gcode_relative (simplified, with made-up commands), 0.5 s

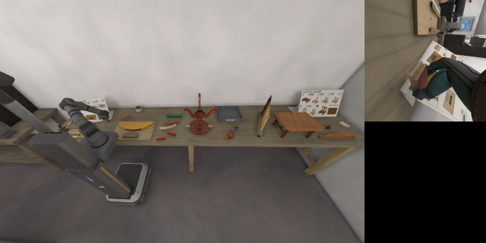R 465 210 836, 67 11 -73, -17 99 0, 47, tips 13 9 105, 17 68 105, 3 69 105. Base. Camera -544 -825 1751, 71 9 -70, 6 -100 -7

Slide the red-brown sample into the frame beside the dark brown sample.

G91 G1 X-65.9 Y92.2 Z-10.1 A0.0 B0.2 C-4.8 S31.7
